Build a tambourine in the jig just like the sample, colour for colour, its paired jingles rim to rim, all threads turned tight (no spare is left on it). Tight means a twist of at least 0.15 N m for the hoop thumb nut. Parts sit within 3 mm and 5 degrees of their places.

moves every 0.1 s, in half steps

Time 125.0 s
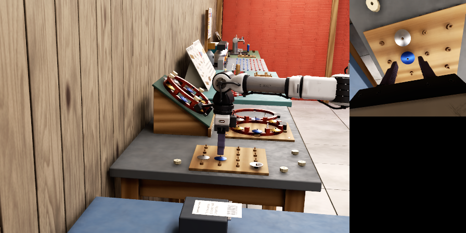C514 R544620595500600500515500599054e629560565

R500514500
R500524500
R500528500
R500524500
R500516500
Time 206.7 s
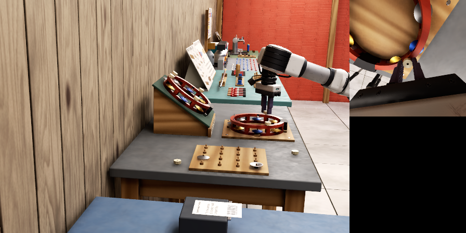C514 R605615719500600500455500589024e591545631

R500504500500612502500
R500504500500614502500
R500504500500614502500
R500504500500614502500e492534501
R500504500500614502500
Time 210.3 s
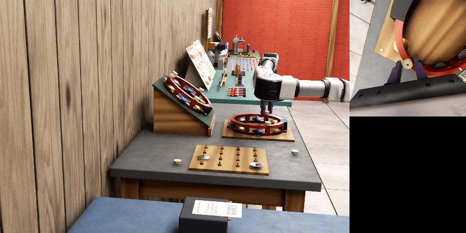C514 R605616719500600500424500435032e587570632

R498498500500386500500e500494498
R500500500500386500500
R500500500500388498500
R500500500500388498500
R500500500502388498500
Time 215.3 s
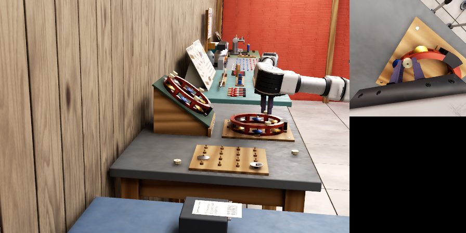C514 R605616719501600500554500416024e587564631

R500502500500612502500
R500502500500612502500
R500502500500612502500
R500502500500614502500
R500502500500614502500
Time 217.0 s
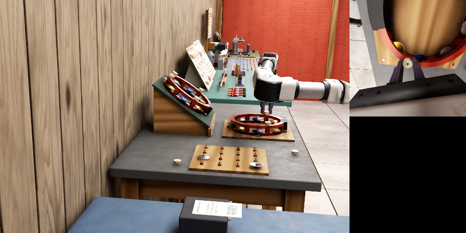C514 R605616720500600500401500484025e587571632

hold
R500500500500490500500
R500500500500452500500e500498502
R500500500500412500500
R500500500500392500500
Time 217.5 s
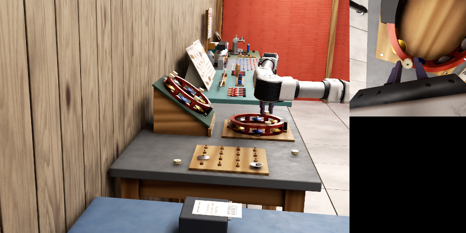C514 R605616719500600500412500452032e587571632

R500500500500388498500
R500500500500386498500e500496498
R500500500500386498500
R500500500500388500500
R500500500500388500500
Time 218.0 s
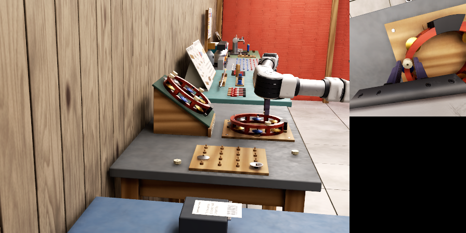C514 R605616719500600500498500400032e587568632

R500498500502388500500
R500500500502388498500
R500500500500388498500
R500500500500388498500
R500498500500386500500e502486498
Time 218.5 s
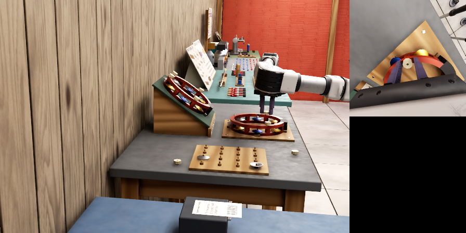C514 R605616719500600500585500448032e587562631

R500500500500386500500
R500500502502388498500
R500500500502388498500
R500500500500388500500
R500500500500388500500
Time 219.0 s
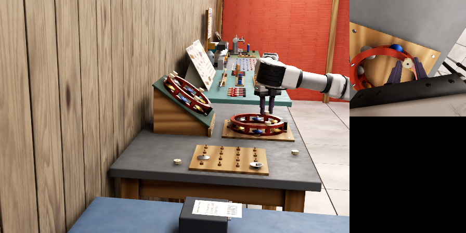C514 R605616719500600500588500548032e588557630

R500498500500388500500
R500500500500388498500e504480500
R500500502502388498500
R500500500500386500500
R500500500500386500500
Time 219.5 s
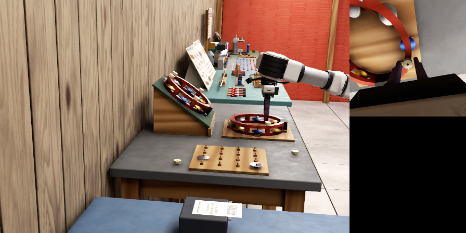C514 R605616719500600500502500600032e590550630

R502498500500388498500e506478502
R500500500500388498500
R500500500500396500500
R500500500500434500500
R500500500500476500500
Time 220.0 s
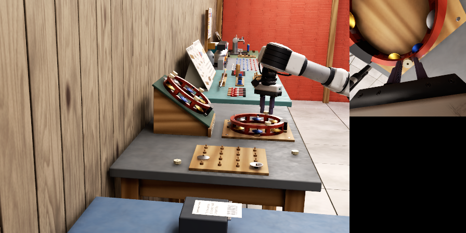C514 R605616719500600500423500563032e592544631

hold
R500500500500500500468
hold
hold
hold
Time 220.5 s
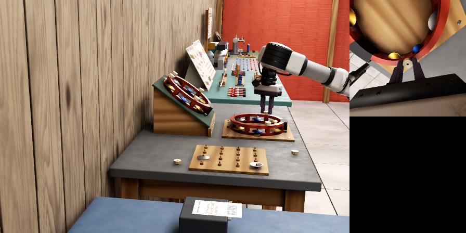C514 R605616719500600500421500562024e592544631

hold
hold
R500500500500508500500
R500500500500546500500
R500502500500584500500
R500502500500604500500
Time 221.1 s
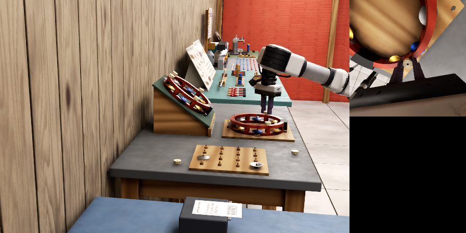C514 R605616719500600500445500584024e591546631

R500502500500608500500
R500502500500608502500e490536499
R500502500500608502500
R500502500500608500500
R500502500500608500500
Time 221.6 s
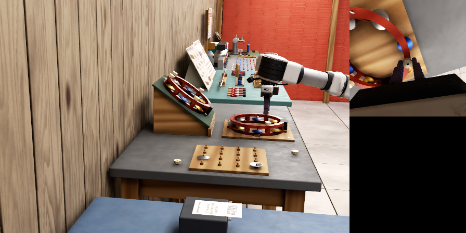C514 R605616719500600500541500591024e589554630

R500502500500608502500
R500502500500608502500
R500502500500608502500
R500502500500608502500
R500502500498608502500e496524504
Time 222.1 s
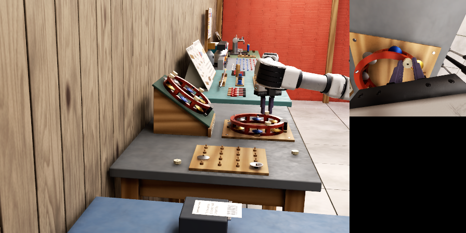C514 R605616719500600501599500514024e588559630

R500502500498608502500
R500502500500608502500
R500502500500608502500
R500502500500608502500
R500502500500608502500
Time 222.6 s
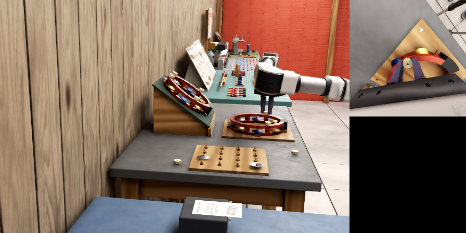C514 R605616719500600500565500424024e587564631

R500502500500608502500
R500502500498602502500
R500502500498564500500
R500502500500524500500
hold
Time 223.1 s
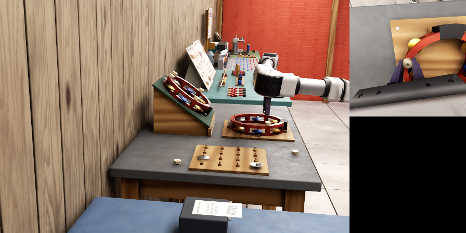C514 R605616719500600500504500400023e587567631

hold
R500502500500546500500e498516500
R500502500500586502500
R500502500500566502500
R500502500500526500500
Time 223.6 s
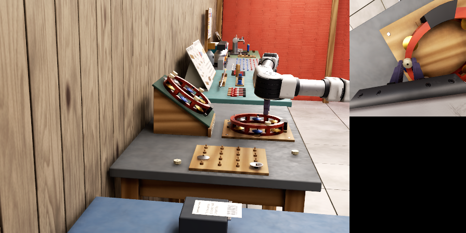C514 R605616719500600500467500405023e587569632

hold
R500502498500504500500
hold
R500502498500502500520
hold
hold
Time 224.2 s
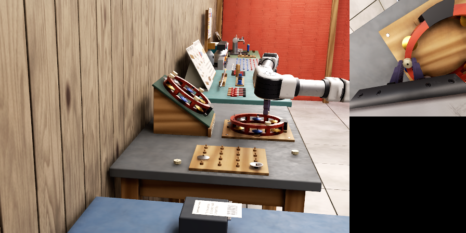C514 R605616719500600500463500407023e587569632

hold
R500502500500502500500
hold
R500496500
R500478500
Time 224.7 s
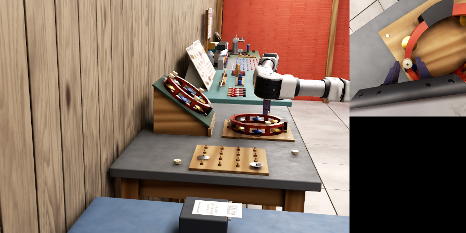C514 R605616719500600500462500408043e587569632

R500460500
R500454500
R500458500e504464500
R500476500e504470500
hold
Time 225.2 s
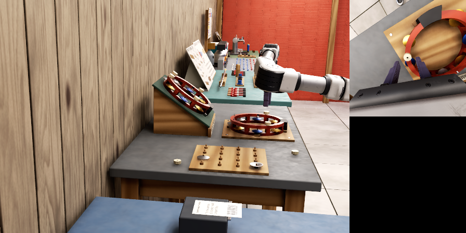C514 R605606719500600500462500408043e587562632

hold
hold
B504501500
B515501500
B527501500
B531501500
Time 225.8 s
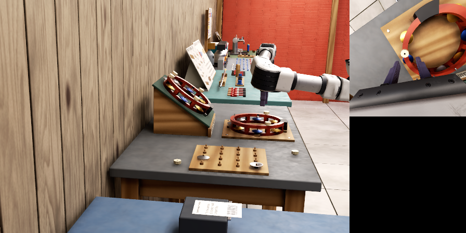C514 R599606719500600500462500408043e582562632

B522501500
hold
hold
hold
hold
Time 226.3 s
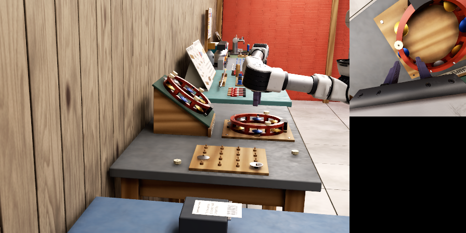C514 R594606720500600500462500408043e576562632

hold
hold
R489500483500484500500
R473502462500468500500
R462500441500462500500
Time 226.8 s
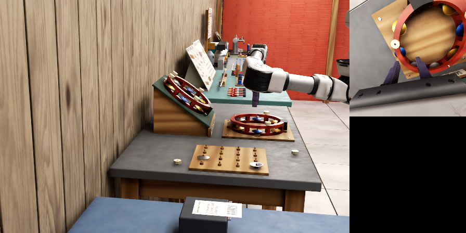C514 R591606716500600500473500404043e577561628

R453500429500462500500
R448502424500462500500
R446502420500462500500
R446500420500462500500
R446500422500462500500
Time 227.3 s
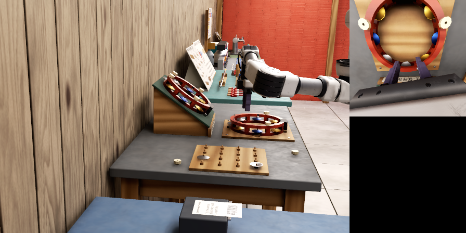C514 R577607695500600501508501400043e583562606

R446502422500462500500
R448502420500462500500
R448502420500464500500
R446500422498464500500
R446500422498462500500
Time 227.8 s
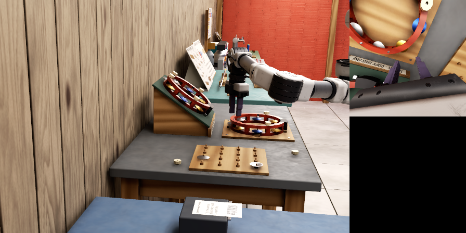C514 R563607674500600501542501409043e592563589

R446502420500462500500
R446502420500462500500
R446502422500462500500
R448500422500462500500
R448500420500462500500
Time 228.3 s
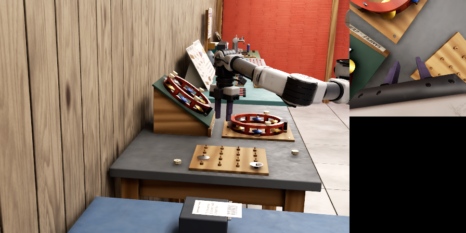C514 R549607652500600501571501430043e600564579

R446500420500462500500e519504481
R446502422498462500500e517506483
R446502422498462500500
R446500422500464500500
R446500422500464500500
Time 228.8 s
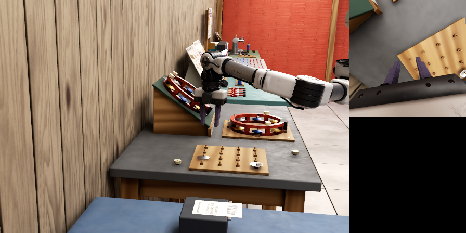C514 R536607633500600500590500456043e604564575

R448502420500462500500
R448502420500462502500
R446502422500462502500
R446500422498462500500
R446502422498462500500
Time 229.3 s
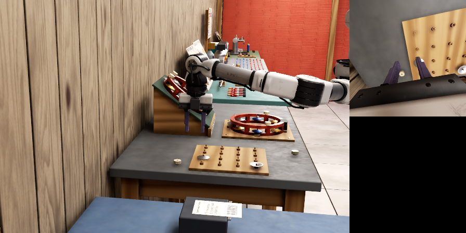C514 R521608609500600501600500494043e603563576

R448504422500462500500
R448508424500462502500
R455522437498464502500
R466540452498464500500
R478544474500462500500
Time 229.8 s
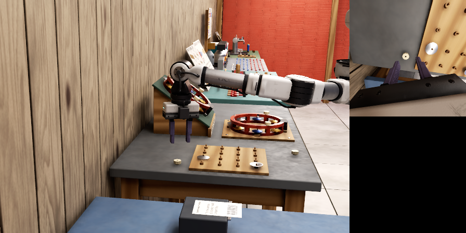C514 R509613591500600500596500529043e598565581

R491536489500464500500
R498520498498478502500
hold
R500500500500500500500
hold
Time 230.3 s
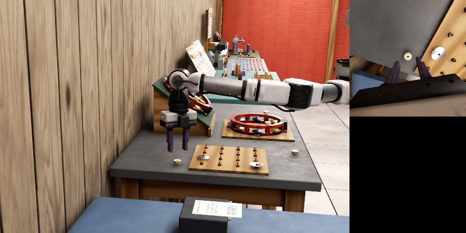C514 R508618589500600500589500545043e597567582

hold
R500516502
R500532502
R500544500
R500542500
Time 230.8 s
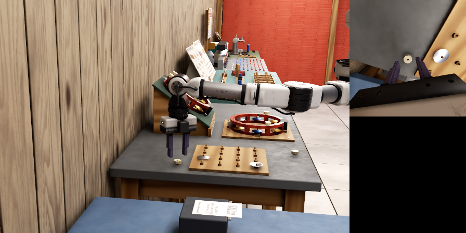C514 R507623589500600500590500544043e597570581

R500534500
R500522500
R500510500
R500502500
hold
R500500500500500500460
R500500500500500500460
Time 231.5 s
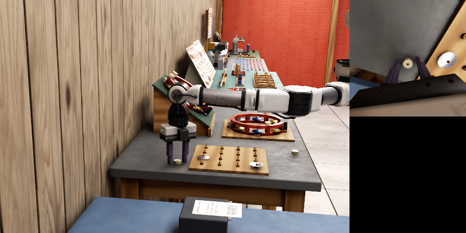C514 R508629589500600500590500544043e598573581

R500500500500500500460
hold
R500500500500500500469
hold
hold
hold
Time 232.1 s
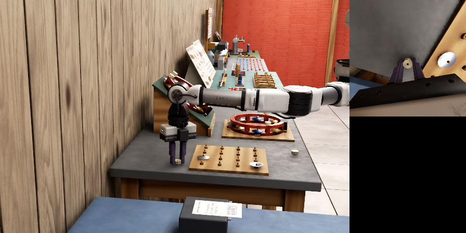C514 R508629589500600500590500544024e598573581

R500486500500484500500
R500472500500468500500
R500452500500464500500
R500440502500464500500
R507430510500464500500
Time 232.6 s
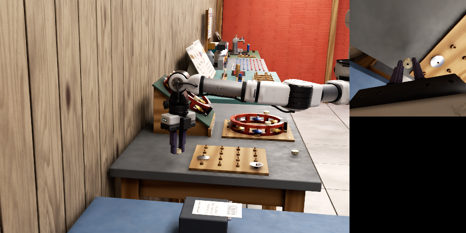C514 R508618590500600500573500568024e597568582

R512426521502464500500
R521434537502462500500
R530448550500462500500e511480489
R536468560500464500500
R541484567502464498500
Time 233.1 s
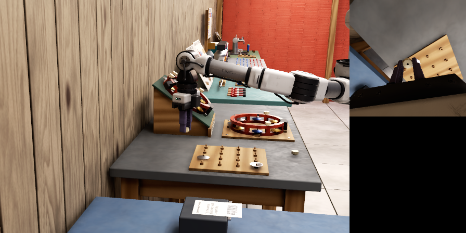C514 R515604602499600500546501589024e601561579

R541494571502462498500
R541498571502462500500
R541500571500462500500
R541500571500462498500
R541500571502464498500
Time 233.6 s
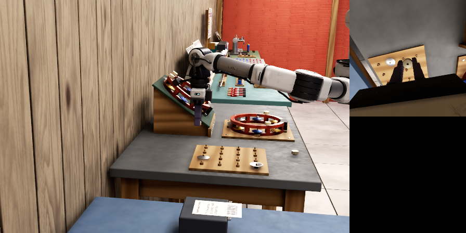C514 R526603621500600499513501599024e603560577

R541500571502464500500
R541500571502462500500
R541500571502462500500
R541500571500462498500e489500511
R541500571500462498500e485500515
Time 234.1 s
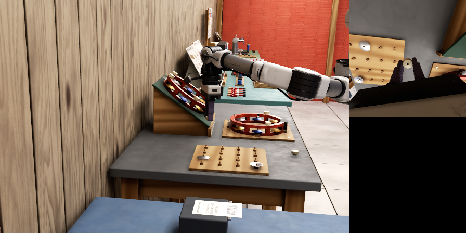C514 R537603641500600500478500598024e602558578

R541500571502464500500e485494517
R541500571502464500500e485490519
R541500571502462500500e484484523
R541502571500462498500e482484525
R541500571500462498500
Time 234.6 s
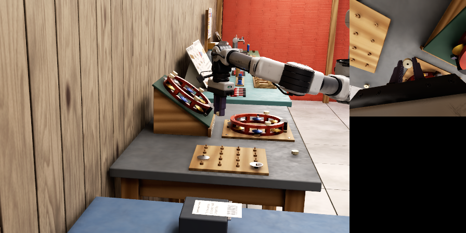C514 R548603660500600500446500584024e598555584

R541500571502464500500
R541500571502464500500
R541500571500462500500
R541500571500462500500
R541500569502462500500
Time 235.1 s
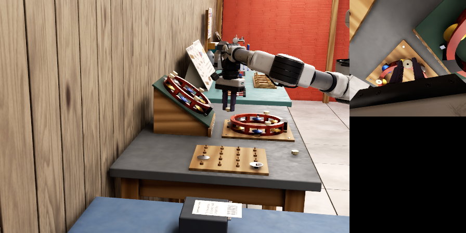C514 R559603679499600500421500561024e592550594

R537500564502462498500
R530500554500464498500
R523498540500464500500e488490529
R516500525502466500500
R507500512502478500500
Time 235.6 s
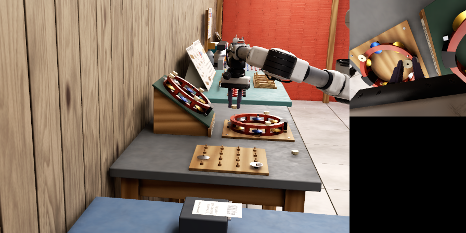C514 R565603690500600500405500532024e588546603

hold
hold
hold
R500514500
R500528502
R500536502
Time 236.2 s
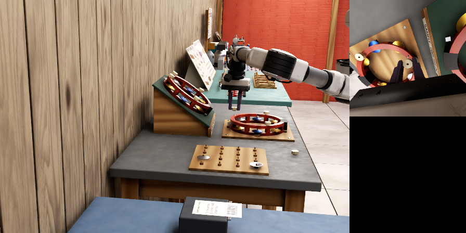C514 R566606691500600500405500531024e588547603

R500536502
R500528502
R500518502
R500512500
R500508498
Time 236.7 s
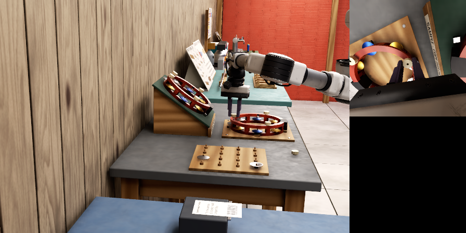C514 R566613691500600500405500531024e586550603

R500508500
R500510500
hold
R500504500
hold
hold
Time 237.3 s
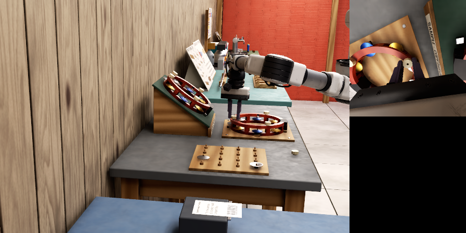C514 R566615691500600500405500531024e586551603

R500502500
R500504500500506500500
R500504500500546500500
R500504500500588500500
R500504500500608502500
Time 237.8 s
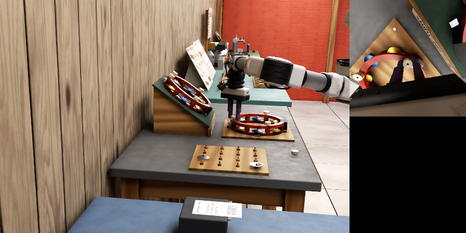C514 R566615691500600500426500567024e586553603

R500504500498612502500e494530498
R500504502498614502500
R500504502500614500500
R500504500500614500500
R500504500500614502500
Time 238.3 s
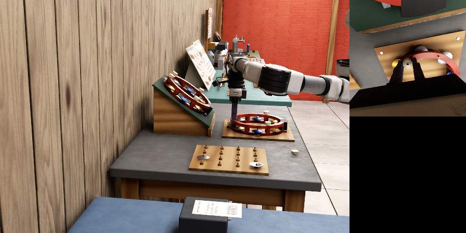C514 R566615691500600500521500598024e585559603

R500504500500614502500
R500504500498614502500
R500502500498614500500e496522500
R500502500498614500500
R500502500498614502500
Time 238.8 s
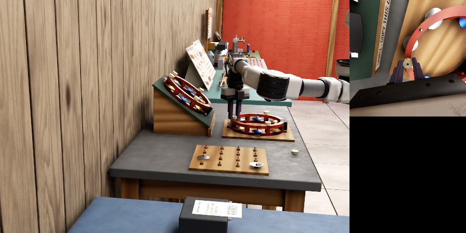C514 R566615691500600500595500531024e584564603

R500502500500612502500
R500502500500612502500
R500502500498614502500
R500502500498614502500
R500502500500612502500e498522500
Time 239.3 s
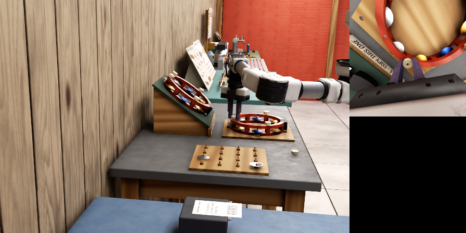C514 R566615691500600500574500433024e583567603

R500502500500612502500
R500502500500612502500
R500502500500612502500
R500502500498612502500
R500502500498612502500
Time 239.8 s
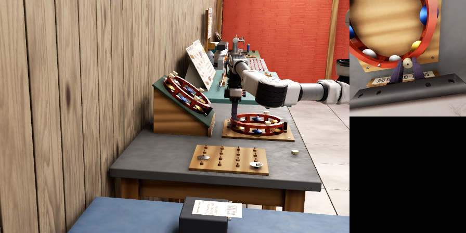C514 R566615691500600500480500402024e583570603

R500502500500612500500e502494496
R500502500498612500500e502480498
R500502500498604502500
R500502500500566500500
R500502500500524500500
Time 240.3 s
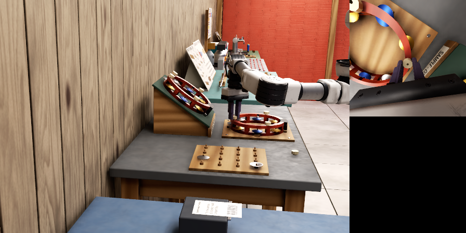C514 R566615691500600500415500447024e583569603

hold
hold
R500502500500500500510
R500502500500500500508
hold
hold
